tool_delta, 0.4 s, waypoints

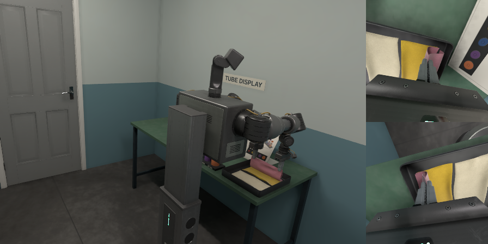R 693 739 1486, 0 100 0, -80 0 -60, 3. L 569 738 1655, 0 100 0, 80 0 60, 2. Base. Camera 1636, 2 30 95, 100 -7 0

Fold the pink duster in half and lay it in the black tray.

R501519520500500500501 L500481520500500500498 B500500500
